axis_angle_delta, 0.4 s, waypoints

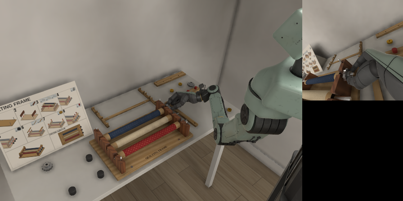R 568 -327 887, 29 89 -36, 91 -37 -18, 8, tips 20 38 148, 21 76 150, 8 54 76, -14 51 67. Base. Camera 55 718 1871, 41 -66 -63, -83 -55 4

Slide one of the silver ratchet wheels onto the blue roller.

position: 0.2 0.4 0.0; rotation: 0.73 -0.57 0.39 0.1; gripper: 0.0; thumb: 0.3 1.6 -0.5; index: 0.3 -1.9 -0.6; middle: 0.0 -0.1 0.1; ring: 0.0 -0.1 0.1
base: 0.0 0.0 0.0
